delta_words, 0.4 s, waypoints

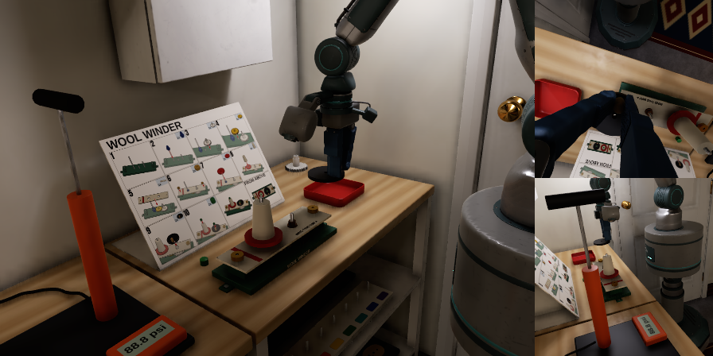R 132 357 921, -1 100 -1, -65 -1 -76, 14. Base. Camera 517, -2 37 93, 100 6 0

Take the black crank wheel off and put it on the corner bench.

R right 126 down 56 away 93 tipright 1 close 8 B500500500
